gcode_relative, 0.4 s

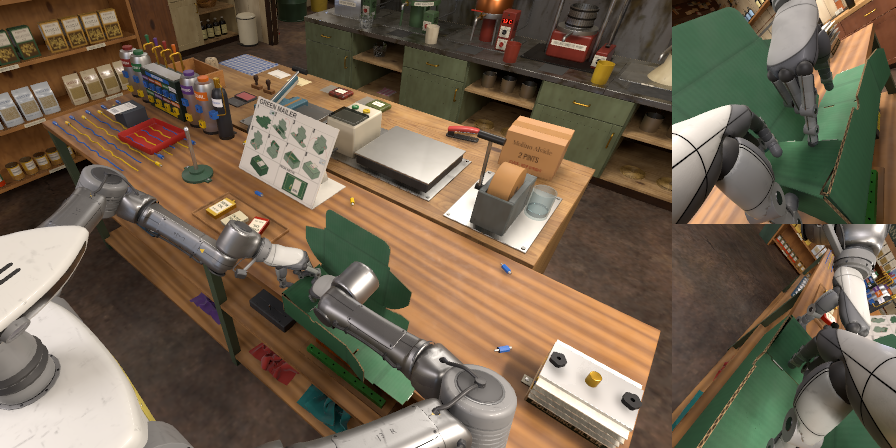R 595 3 74, 22 -5 -97, 2 100 -4, 74, tips 9 -10 133, 16 113 134, 6 47 80, -11 43 72. L 614 118 71, 18 -21 -96, -63 72 -28, 30, tips 14 -19 122, 17 -83 124, 7 -47 80, -11 -44 72. Base. Camera 101 -423 935, 58 48 -65, 64 -77 0

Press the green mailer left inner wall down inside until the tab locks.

T1 G91 G1 X-2.4 Y8.4 Z-18.8 A0.3 B-0.1 C-0.1 S73.5
T1 M100 (index) -0.5 -1.2 0.7
T2 G91 G1 X3.3 Y3.6 Z6.1 A-6.7 B-2.8 C9.4 S30.0
